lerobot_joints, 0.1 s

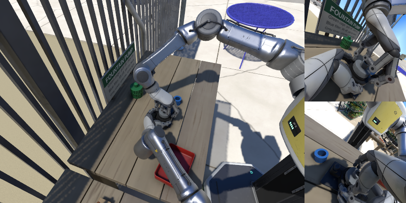R joints 98 46 -124 69 -28 85 37, 596 -194 68, 0 1 -100, -94 35 0, 65, tips 12 11 134, 26 92 136, 7 92 136, -11 44 71. L joints 57 17 -49 74 109 -50 15, 603 -185 34, -66 -63 -41, -69 72 0, 69, tips 12 -9 134, 26 -95 136, 7 -94 135, -11 -47 60. Torso joints 675. Camera 604 349 729, 7 -67 -74, -100 -9 -1
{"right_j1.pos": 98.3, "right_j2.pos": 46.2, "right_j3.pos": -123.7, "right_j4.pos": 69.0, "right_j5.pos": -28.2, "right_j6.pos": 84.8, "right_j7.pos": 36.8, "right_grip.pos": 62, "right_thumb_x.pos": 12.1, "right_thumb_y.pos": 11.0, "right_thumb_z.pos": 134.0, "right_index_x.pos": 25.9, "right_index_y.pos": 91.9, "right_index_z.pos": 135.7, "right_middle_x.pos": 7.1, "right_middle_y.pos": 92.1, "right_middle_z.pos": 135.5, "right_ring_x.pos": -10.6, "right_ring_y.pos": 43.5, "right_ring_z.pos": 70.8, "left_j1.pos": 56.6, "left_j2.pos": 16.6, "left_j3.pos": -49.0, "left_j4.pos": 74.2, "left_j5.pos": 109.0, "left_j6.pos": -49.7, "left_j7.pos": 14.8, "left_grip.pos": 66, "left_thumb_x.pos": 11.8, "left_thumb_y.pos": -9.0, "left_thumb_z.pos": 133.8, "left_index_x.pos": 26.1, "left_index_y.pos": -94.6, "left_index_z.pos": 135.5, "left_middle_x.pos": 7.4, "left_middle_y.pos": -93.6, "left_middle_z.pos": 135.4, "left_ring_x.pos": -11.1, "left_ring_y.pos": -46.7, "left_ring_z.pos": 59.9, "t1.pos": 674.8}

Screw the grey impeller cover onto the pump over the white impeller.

{"right_j1.pos": 100.5, "right_j2.pos": 40.3, "right_j3.pos": -124.8, "right_j4.pos": 66.0, "right_j5.pos": -37.3, "right_j6.pos": 92.5, "right_j7.pos": 18.8, "right_grip.pos": 64, "right_thumb_x.pos": 12.4, "right_thumb_y.pos": 9.7, "right_thumb_z.pos": 134.0, "right_index_x.pos": 25.9, "right_index_y.pos": 92.1, "right_index_z.pos": 135.7, "right_middle_x.pos": 7.1, "right_middle_y.pos": 92.1, "right_middle_z.pos": 135.5, "right_ring_x.pos": -10.6, "right_ring_y.pos": 43.5, "right_ring_z.pos": 70.9, "left_j1.pos": 56.5, "left_j2.pos": 16.6, "left_j3.pos": -48.9, "left_j4.pos": 74.3, "left_j5.pos": 109.1, "left_j6.pos": -49.7, "left_j7.pos": 14.6, "left_grip.pos": 52, "left_thumb_x.pos": 10.8, "left_thumb_y.pos": -46.0, "left_thumb_z.pos": 126.8, "left_index_x.pos": 24.9, "left_index_y.pos": -75.5, "left_index_z.pos": 134.5, "left_middle_x.pos": 7.0, "left_middle_y.pos": -73.8, "left_middle_z.pos": 131.4, "left_ring_x.pos": -11.1, "left_ring_y.pos": -46.2, "left_ring_z.pos": 60.1, "t1.pos": 675.2}
